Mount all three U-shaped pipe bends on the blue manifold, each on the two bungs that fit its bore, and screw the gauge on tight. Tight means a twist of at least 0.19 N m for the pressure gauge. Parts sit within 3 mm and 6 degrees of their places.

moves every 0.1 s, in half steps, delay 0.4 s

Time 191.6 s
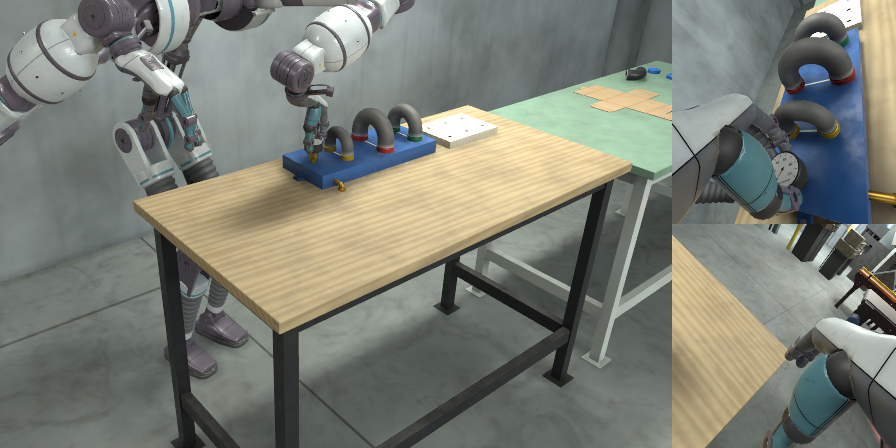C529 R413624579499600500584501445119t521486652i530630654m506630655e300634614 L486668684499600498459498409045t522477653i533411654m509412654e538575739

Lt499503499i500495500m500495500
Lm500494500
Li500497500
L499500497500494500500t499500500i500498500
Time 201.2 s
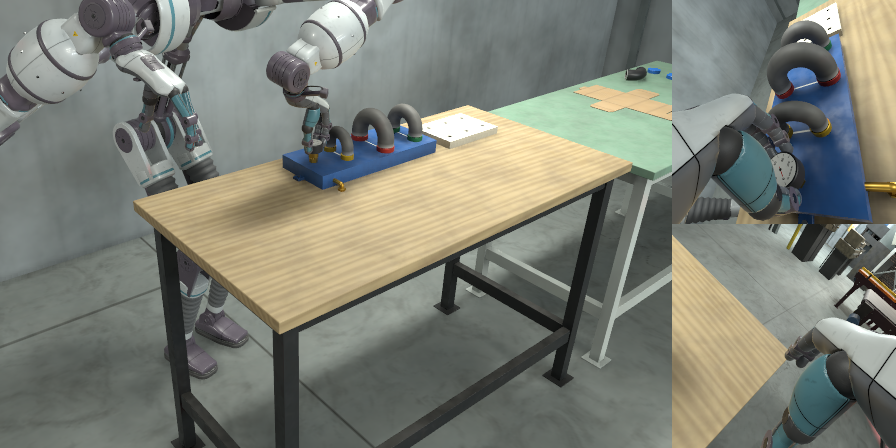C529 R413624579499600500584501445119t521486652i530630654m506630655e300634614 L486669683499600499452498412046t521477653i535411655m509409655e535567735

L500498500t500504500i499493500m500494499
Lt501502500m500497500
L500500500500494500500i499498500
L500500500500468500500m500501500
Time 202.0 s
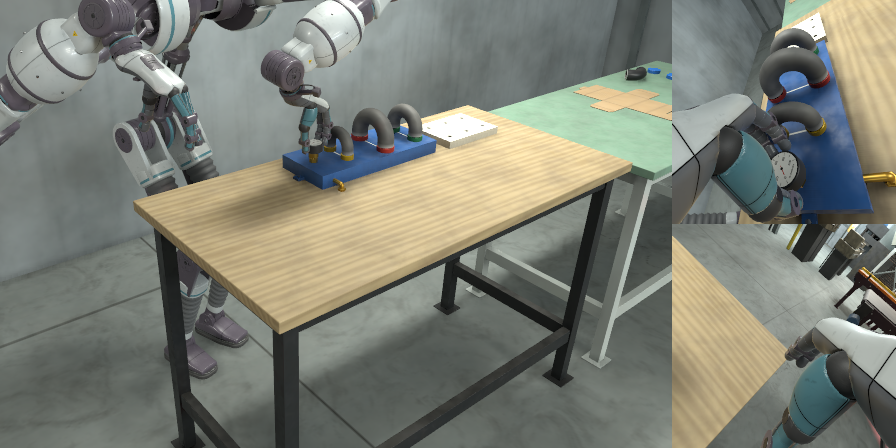C529 R413624579499600500584501445119t521486652i530630654m506630655e300634614 L485669683500600498457498410057t521480653i533403655m509404655e535568736

L500500500499388504500e531518573
L499500502499388504500
L501500503499388504500e532516597
L501502503500388506500e529512604
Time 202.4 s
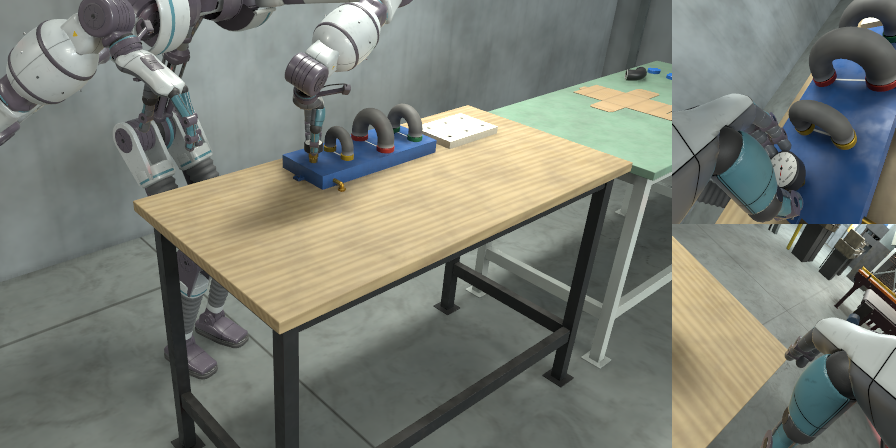C529 R413624579499600500584501445119t521486652i530630654m506630655e300635614 L486669683501600498526498403056t521480653i534404655m509404655e540573743

L500500500498388506500
L500500500499388504500e521496618
L499500502497390503500e511480609
L499498502497394503500
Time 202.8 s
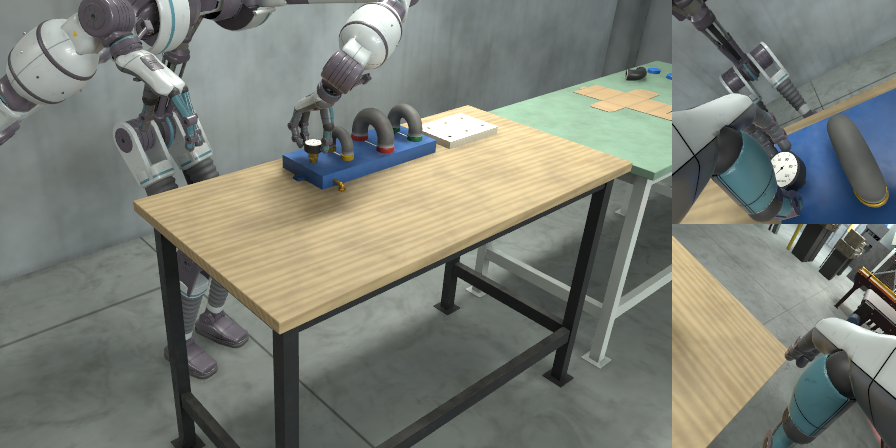C529 R413624579499600500584501445119t521486652i530630654m506630655e300635614 L486669683501600499588499452056t521480653i534404655m509404655e545575762

L499498502497400503500e498448585
L499498502497420503500
L500496500495444503500e489438528
L497502501497458501500
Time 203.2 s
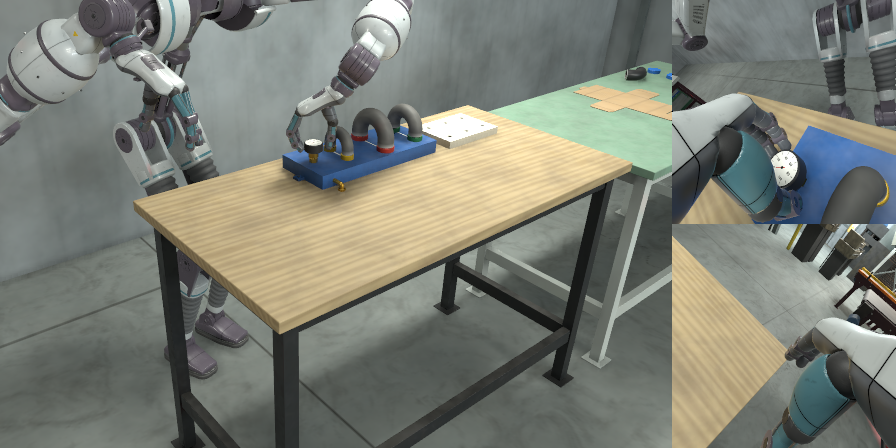C529 R413624579499600500584500445119t521486652i530630654m506630655e300635614 L486669683501600500596499529056t521480653i534404655m509404655e548571783

L500500500498464499500
L500500500498464499500
L500500500497464501500e453380436
L495498503499472502500e462408450
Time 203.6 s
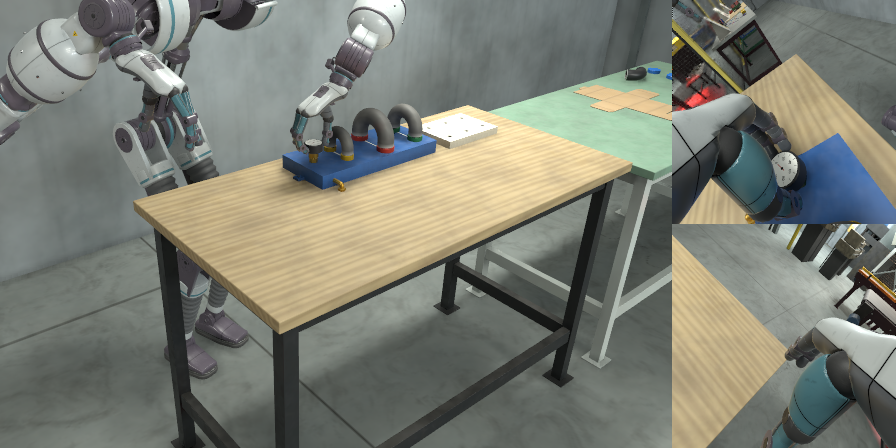C529 R413624579499600500584501445119t521486652i530630654m506630655e300635614 L486669683500600499572501569056t521480653i534404655m509404655e545558789

L497498503502480501500e494484500
L499502502502482501500e520544536
L506500500498482499500
L504500501498482499500
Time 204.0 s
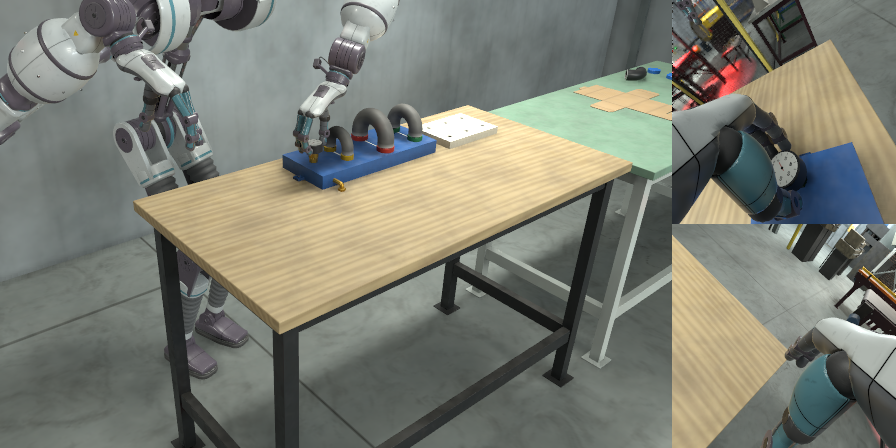C529 R413624579499600500584501445119t521486652i530630654m506630655e300634614 L485668683499600498553502584056t521480653i534404655m509404655e538538780

L502498501500484500500
L499498497500484500500
L499500497500484500500
L500502500500484500500
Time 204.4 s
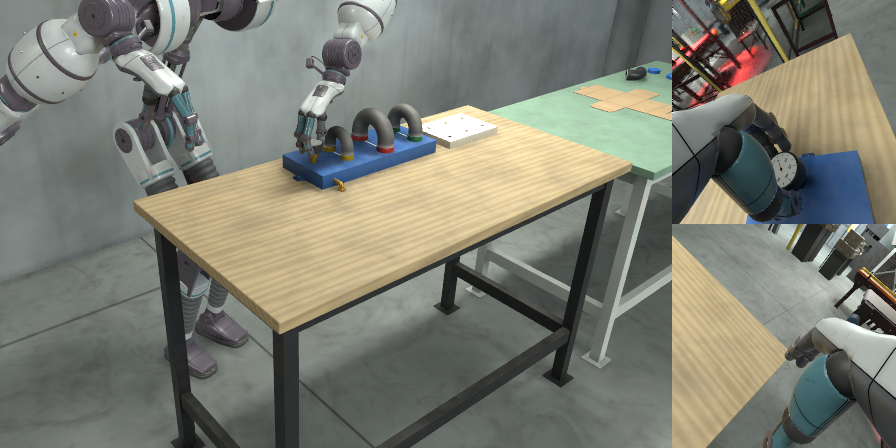C529 R413624580499600500584501445119t521486652i530630654m506630655e301635614 L486669683499600498542502591056t521480653i534404655m509404655e543549788

L502500501498484499500
L500500500498484499500
L500500500500484500500
L498500499500484500500
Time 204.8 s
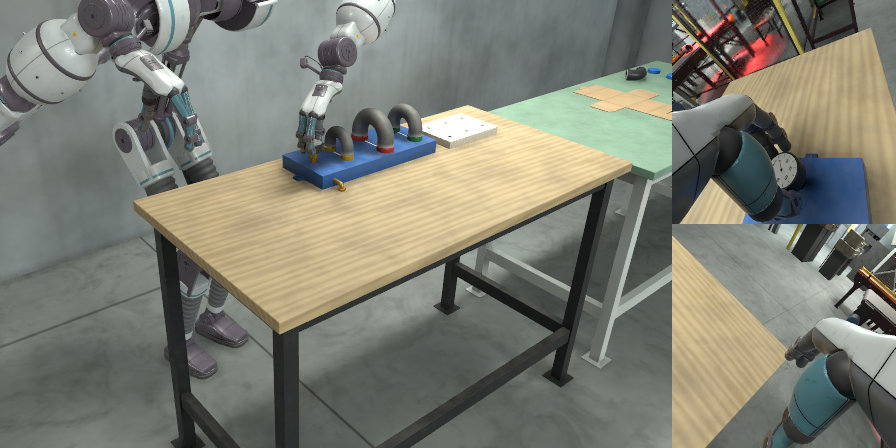C529 R413624579499600500584501445119t521486652i530630654m506630655e300635614 L485669683499600499531501595056t521480653i534404655m509404655e545558794

L498502499500474500500
L500502500500450500500e509566511
L500500500500428500500
L500498500500412500500e509574465
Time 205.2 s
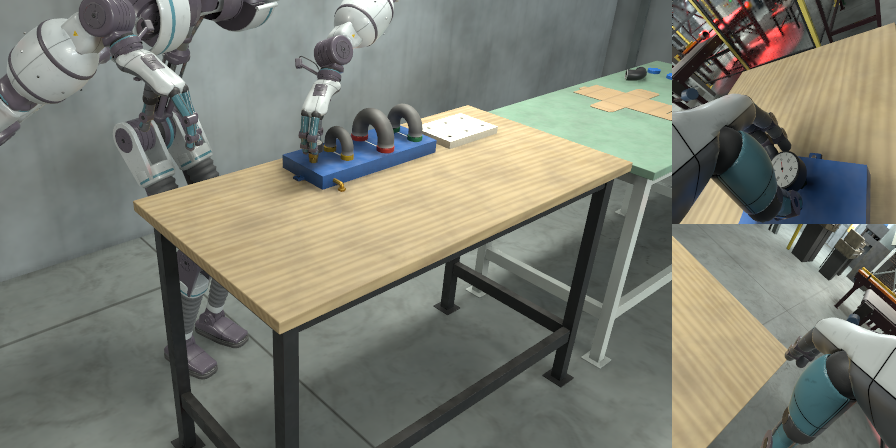C529 R413624579499600500584501445119t521486652i530630654m506630655e300635614 L486669683499600498520502598056t521480653i534404655m509404655e546566797

L498500499500400500500e506568424
L497500497501394498500e501562387
L497502497501390498500e494558363
L499500497501390498500e484556356
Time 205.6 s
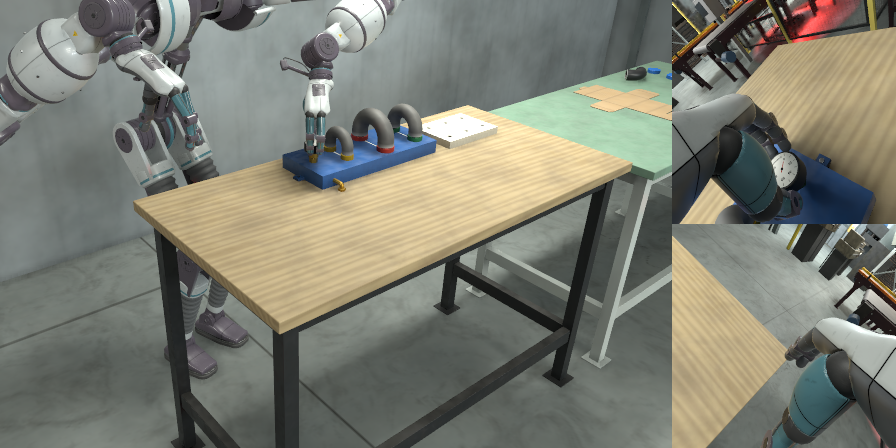C529 R413624580499600500584501445119t521486652i530630654m506630655e300635614 L486669683498600499473501596056t521480653i534404655m509404655e548580796

L498500499503390497500
L496500501505398497500t500496500i500504500m500504500e472544373
L496502499505416497500t500495500i500505500m500505500e474490391
L499500497505444497500t500495500i500505500m500505500e481460422
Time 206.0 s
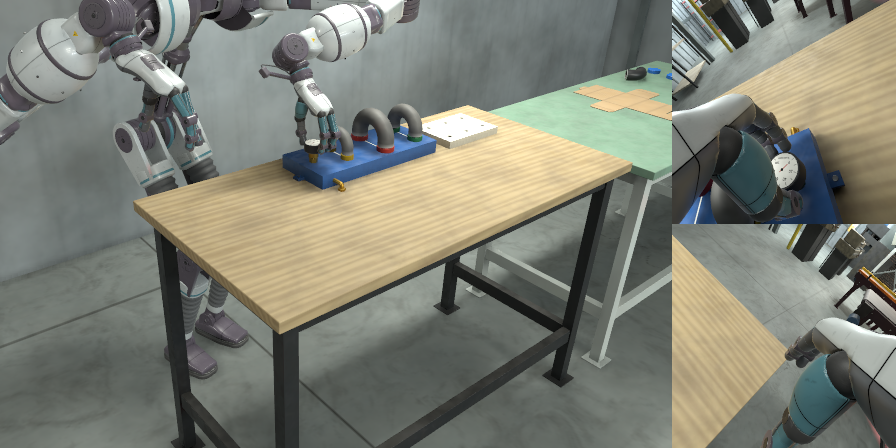C529 R413624579499600500584501445119t521486652i530630654m506630655e300634614 L486669683498600497413500549056t521480653i534404655m509404655e548593773

L498500499505474497500t500501500i500506500m500505500
Lt500497499i500502499m500502499
Lt501488498i499505499m500506498
Lt502479496i499509498m500510497
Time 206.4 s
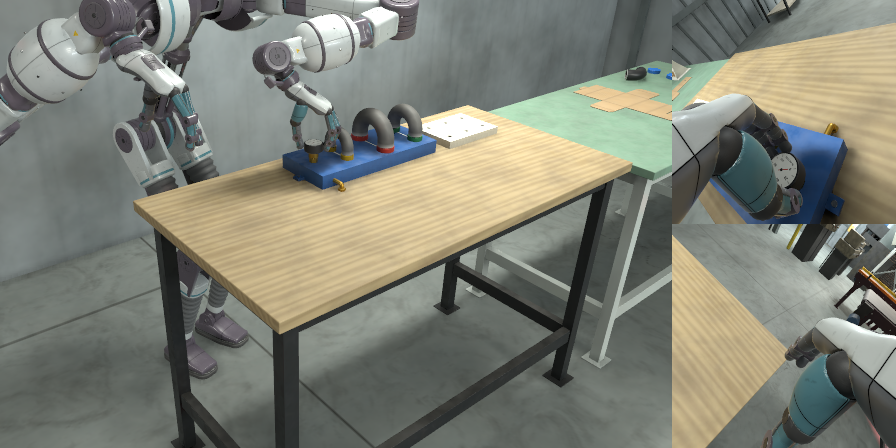C529 R413624579499600500584501445119t521486652i530630654m506630655e300634614 L486669683499600497400499490048t521477653i534409655m509408655e544595753

L500498500500516500500t502477496i499510498m500511497
L500500500500546500500t501477495i499512498m500512497e511462531
L502500501500576500500
L502500501498598499500e523434592
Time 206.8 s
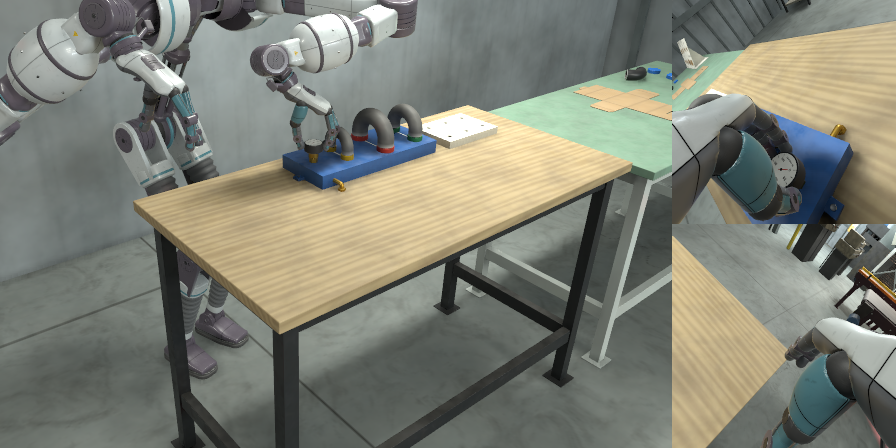C529 R413624579499600500584501445119t521486652i530630654m506630655e300634614 L486669683500600498401500487044t522475653i534411654m509410654e543595751

L502500501498608499500
L501500503498612499500e519442636
L502500501498610499500
L502500501497606501500e502448625
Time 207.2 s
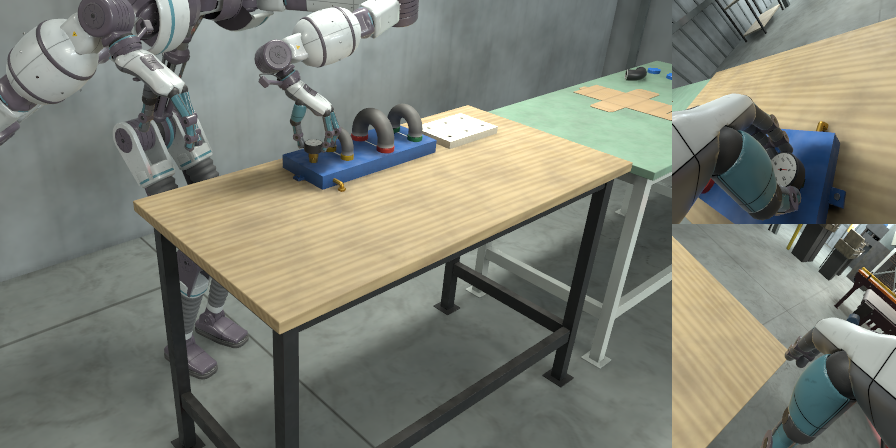C529 R413624579499600500584501445119t521486652i530630654m506630655e300635614 L486669683500600499406500535043t521475653i534412654m509411654e546585762

L504500501497602501500
L504500501497596501500e487422559
L502500501499590502500
L503500499499564504500
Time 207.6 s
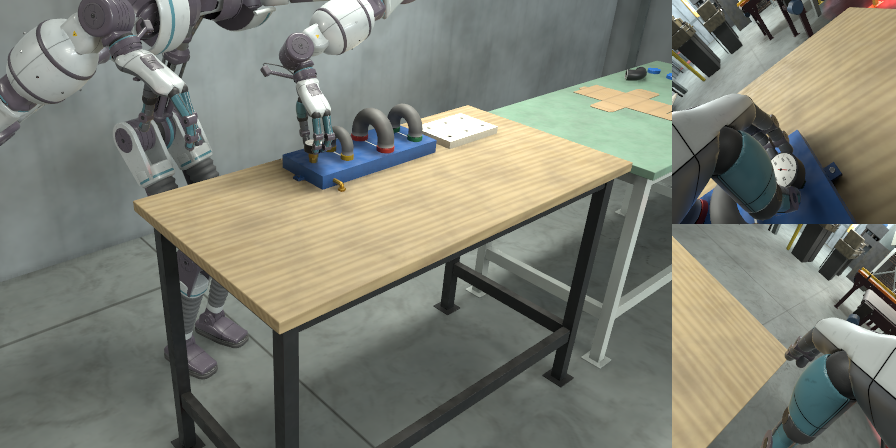C529 R413624580499600500584500445119t521486652i530630654m506630655e300635614 L485669683501600500459501591043t521475653i534412655m509411655e548573787

L504500499499534504500
L504498499499516502500
L503500499500512500500
L503500499500512500500
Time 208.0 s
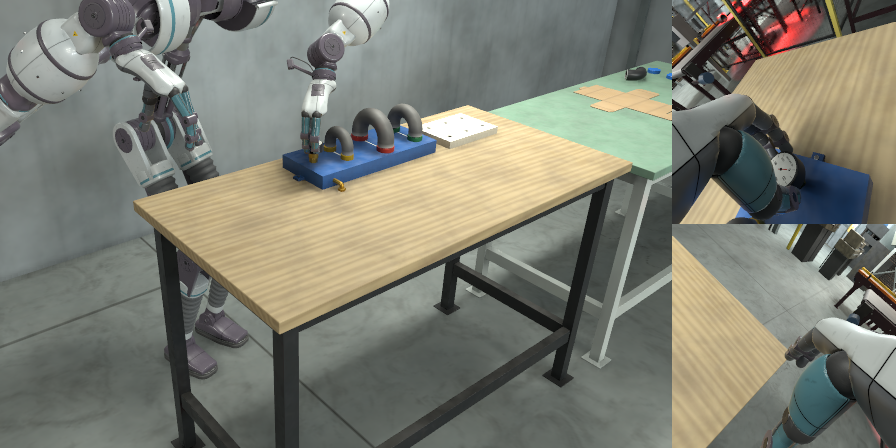C529 R413624579499600500584501445119t521486652i530630654m506630655e300635614 L485669683501600499519501598043t522475653i534412655m509411655e544555791

L503500499500512500500
L503500499500512500500
L503500499500512500500
L503500499500512500500e487464477
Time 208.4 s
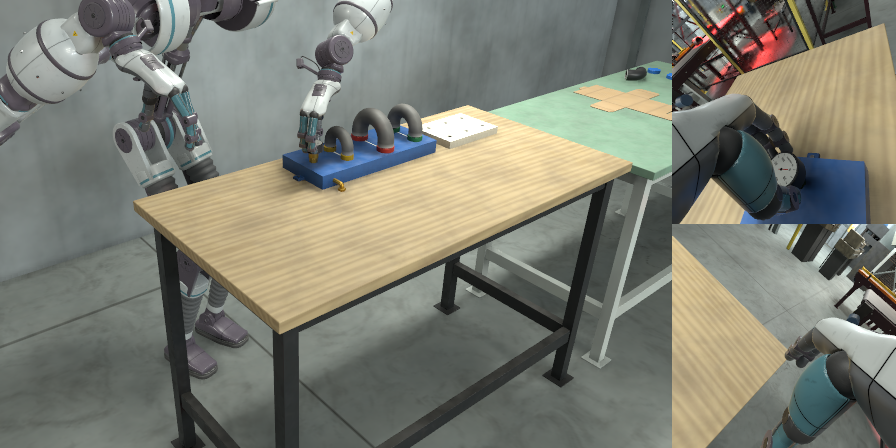C529 R413624579499600500584501445119t521486652i530630654m506630655e300635614 L485669683500600498530501595043t522475653i534412655m509411655e542549788

L503500499500512500500e484466472
L503500499499514502500e481460469
L503500499500514500500e479460466
L502500501502512501500e481468469
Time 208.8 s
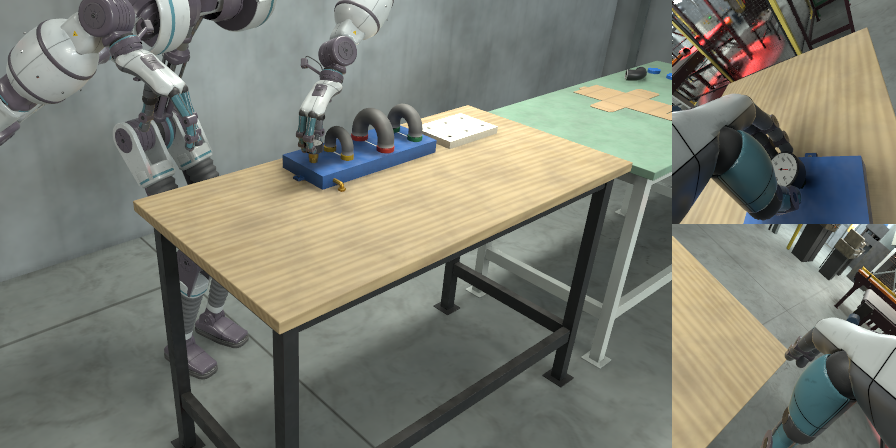C529 R413624579499600500584501445119t521486652i530630654m506630655e300634614 L485669683500600498538501592043t522475653i534412655m509411655e540542783

L502500501502512501500t501479495i498510497m499511496e483472474
L503500497498512499500e494492487
L502500494498512499500
L501500496500512500500t500477495i499511498
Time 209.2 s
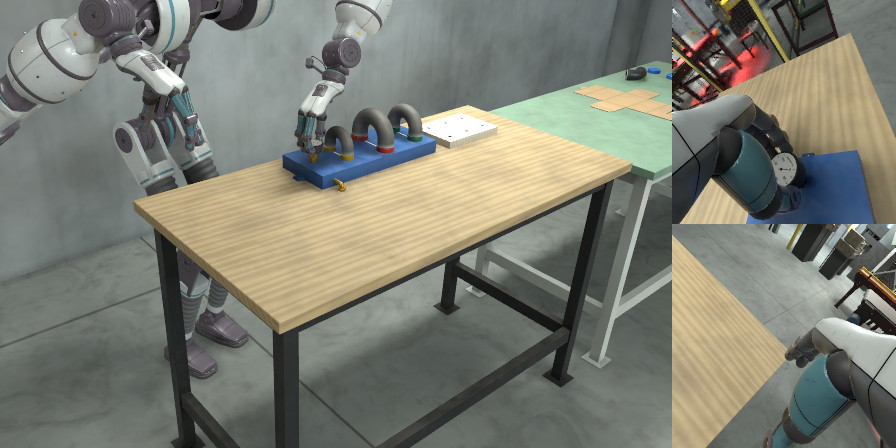C529 R413624579499600500584501445119t521486652i530630654m506630655e300634614 L485669683500600499547501588043t522475653i534412655m509411655e536535777

L504500499499518502500
L503500499500534500500
L503500499500544500500
L503500499499550502500e526602530
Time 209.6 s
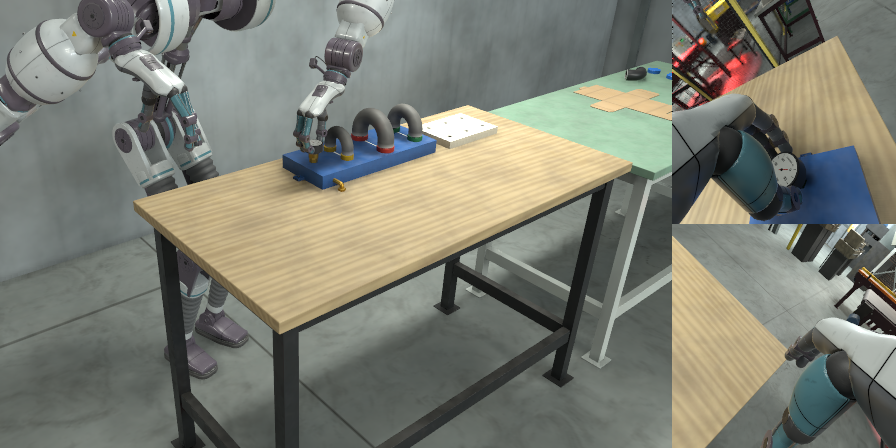C529 R413624579499600500584501445119t521486652i530630654m506630655e300635614 L485669683500600499555501584043t523475653i534412654m508411654e539541780

L501498498499552502500
L501500498500568500500t498478495e512572477
L501500498500588500500e508564448
L501498496500602500500e503550421
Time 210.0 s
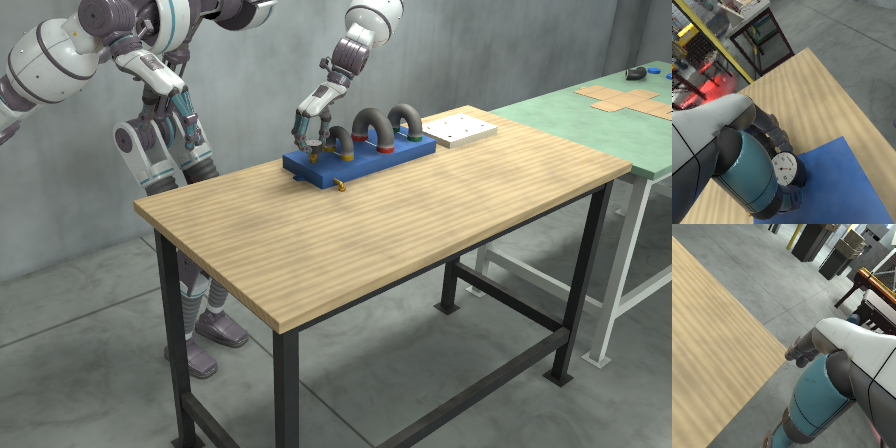C529 R413624579499600500584501445119t521486652i530630654m506630655e300634614 L486669683500600499576501565043t523474653i534411655m509411654e546563790

L499498496501608498500e495530399
L499498496501612498500e486514382
L499498496503612499500e479502382
L499498496503612497500e473494382
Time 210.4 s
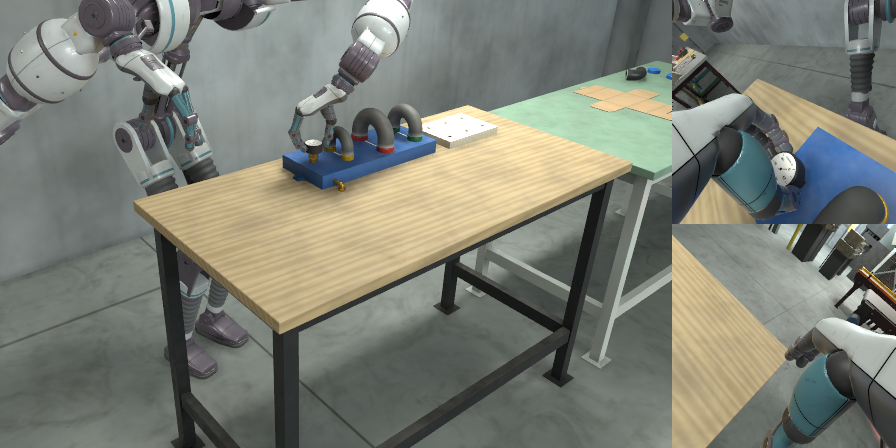C529 R413624579499600500584501445119t521486652i530630654m506630655e300634614 L486669683500600497599500511043t521474653i534411655m509410654e548576781

L497498497502612494500e470488391
L497498497499612496500e468482403
L499496497499612496500e466476416
L498496499499612496500e465470426
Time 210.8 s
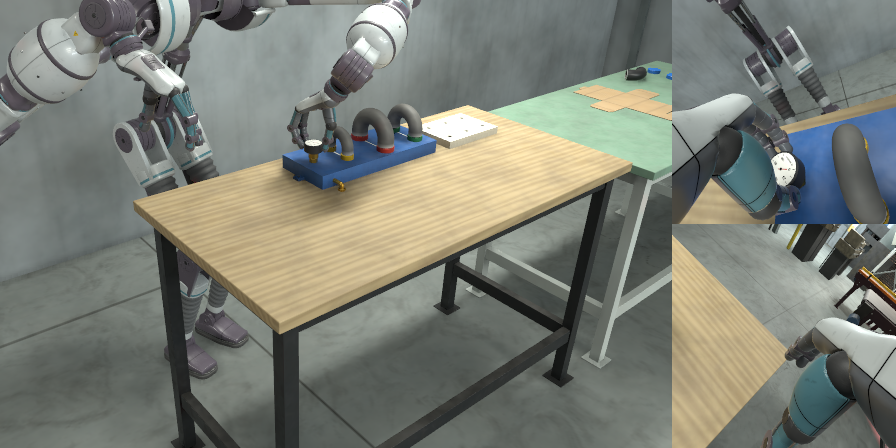C529 R413624579499600500584501445119t521486652i530630654m506630655e300634614 L486669683498600497577500436043t521474653i534411655m509410654e545578759

L496496499500612494500t500480496i499511498m500511497
L496496499499600496500t500491499i499505499m500505499e476472457
L498496499499582496500t501500500i500499500m500499500
L498496499499552497500t500501500
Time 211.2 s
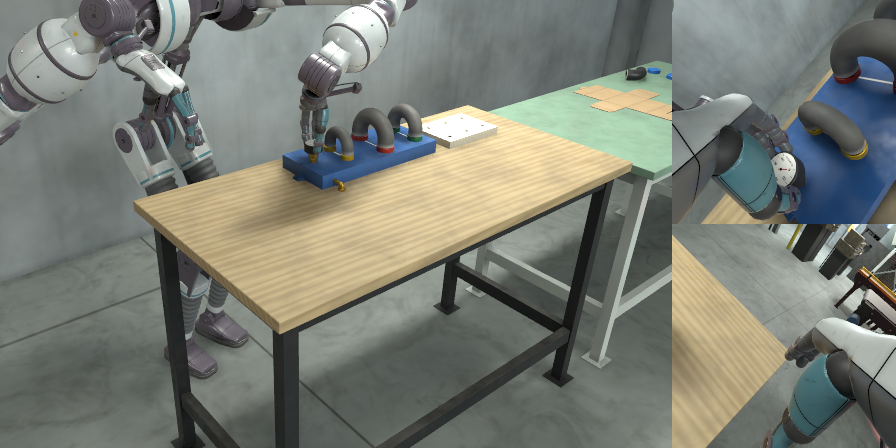C529 R413624579499600500584501445119t521486652i530630654m506630655e300634614 L486669683498600498507498400043t521474653i534411654m508410654e539574742

Li500499500m500499500
Lt499500500m500499500
Lt499501500i500499500m500498500
Lt499505500i500494500m500495500
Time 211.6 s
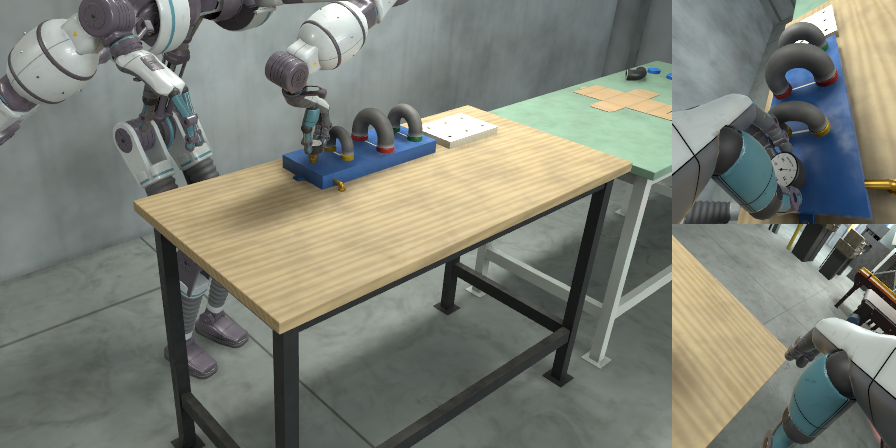C529 R413624579499600500584501445119t521486652i530630654m506630655e300634614 L486669683499600498451498413047t522476653i534410655m508409655e536570736

hold
Lt500503500m500498500
L500500500500496500500i499500500
L500500500500470500500t501499500e501504503
L500502500500440500500
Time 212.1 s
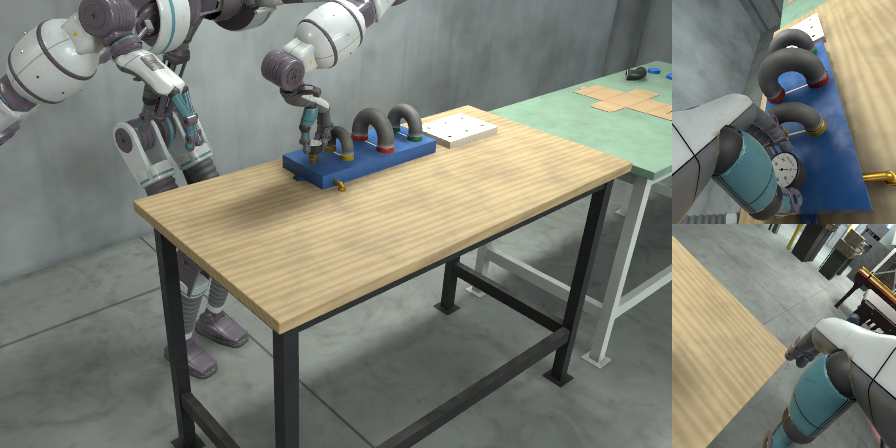C529 R413624579499600500584501445119t521486652i530630654m506630655e300635614 L486669683499600498450498414054t521479653i534406655m509405655e536569736

L500502500501414503500e517524526
L502502501501398503500
L502500501501392503500e528524557
L502500501499390504500
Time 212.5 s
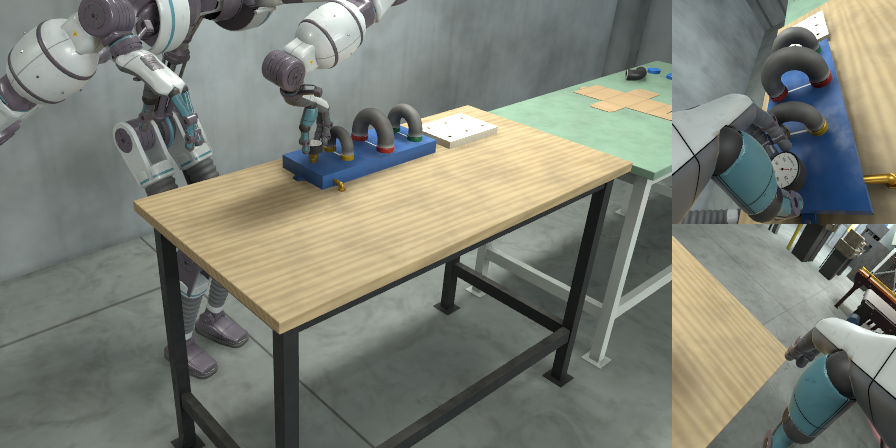C529 R413624579499600500584501445119t521486652i530630654m506630655e300634614 L485668683500600498462498407056t521480653i533404655m509404655e536571737

L502500501499390504500e532520584
L501502503501390504500e531516592
L502498501499390504500
L500498500499390504500e525506611
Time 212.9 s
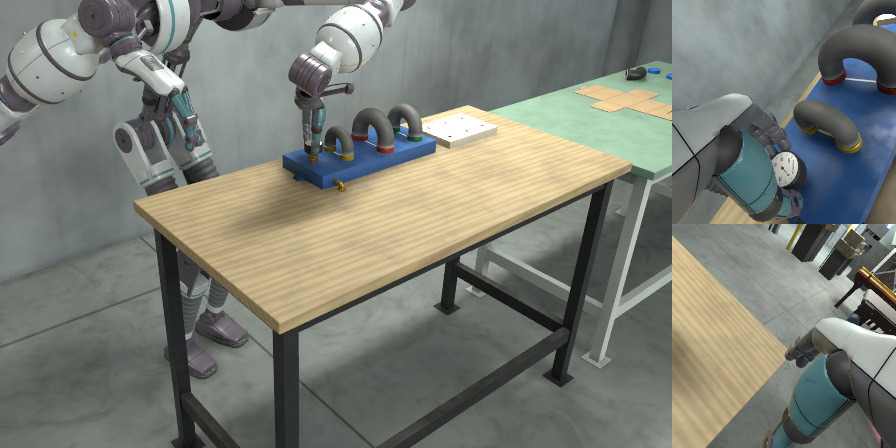C529 R413624579499600500584501445119t521486652i530630654m506630655e300634614 L486669683501600498533498406056t522480653i533404655m509404655e541576748

L501500503499390504500e519496611
L501498503497392503500e512486611
L499500502497394503500e507478607
L500498500497400503500e501458593
